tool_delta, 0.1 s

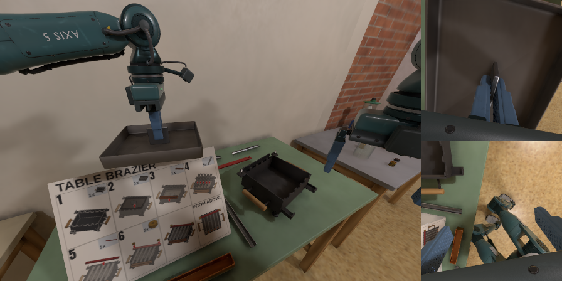R 294 188 194, 1 100 0, 76 0 -65, 110. L -132 154 321, 0 100 0, 20 0 -98, 6. Base. Camera 507, 0 48 88, 100 0 0

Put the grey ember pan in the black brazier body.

R500501500500500500500 L501501498500500500494 B500484513
